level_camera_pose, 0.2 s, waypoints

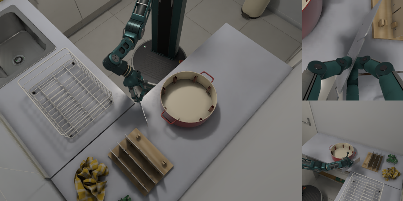R -77 1012 436, 19 81 -55, -95 0 -33, 0, tips 0 -9 152, 5 3 151, -5 3 151. Base. Camera 1115, -1 92 39, 100 1 0
R481753359519581445405500467000t500500500i500500500m500500500 B500500500

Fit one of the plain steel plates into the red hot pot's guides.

R482742359517581444404500471034t500528481i469482471m530482472
